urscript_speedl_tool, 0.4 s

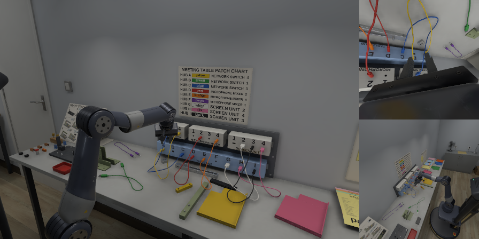R -74 436 1030, -6 85 52, -99 2 -14, 31. Base. Camera 640, 0 29 96, 100 1 0

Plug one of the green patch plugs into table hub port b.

speedl(in_tool([-0.041, 0.204, 0.057, -0.52, -0.01, -0.84]), a=5)
rq_move(182)
set_base([0.000, 0.000, 0.000])
